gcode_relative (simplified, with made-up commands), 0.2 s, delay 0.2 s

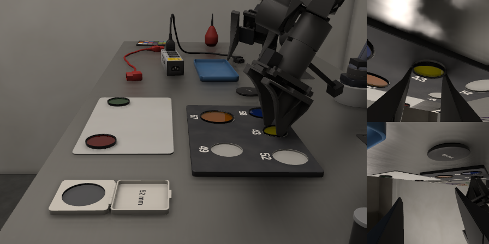R 262 -98 75, 50 70 -51, -86 48 -17, 75. L 254 216 24, 47 12 -87, -24 97 0, 44. Camera 452 859 287, -4 -93 -37, -100 3 2

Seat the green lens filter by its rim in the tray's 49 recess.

T2 G91 G1 X1.1 Y-1.0 Z3.8 A0.2 B0.1 C-0.7 S59.4
